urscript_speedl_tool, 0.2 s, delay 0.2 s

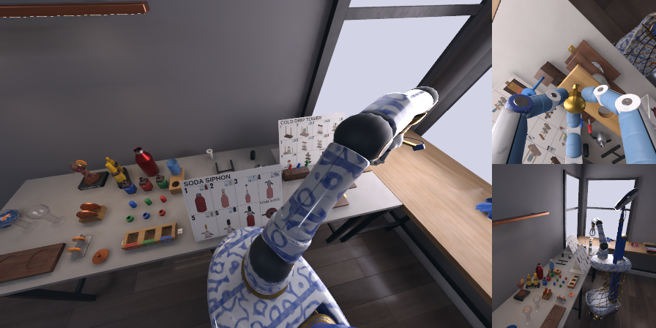R 503 481 460, 4 100 5, -93 5 -37, 20, tips 0 -17 146, 17 10 146, -16 9 146. Base. Camera 790, 0 75 67, 100 0 0

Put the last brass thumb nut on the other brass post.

speedl(in_tool([0.000, 0.000, 0.003, 0.00, 0.00, 0.00]), a=5)
rq_move(245)
set_thumb([0.000, 0.000, 0.000])
set_index([0.000, 0.000, 0.000])
set_middle([0.000, 0.000, 0.000])
set_base([0.000, 0.000, 0.00])
